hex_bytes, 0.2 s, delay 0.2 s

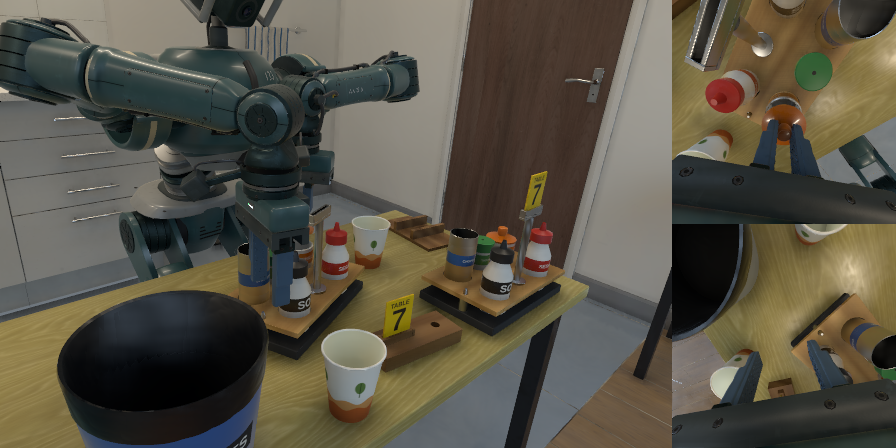R -69 292 516, -1 100 1, -52 -1 85, 56. L -51 300 761, 0 100 0, -99 0 15, 16. Base. Camera 1155, 2 37 93, 100 -5 0

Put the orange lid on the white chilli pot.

8008008008008008007D58097F5814800800800EDF800800800
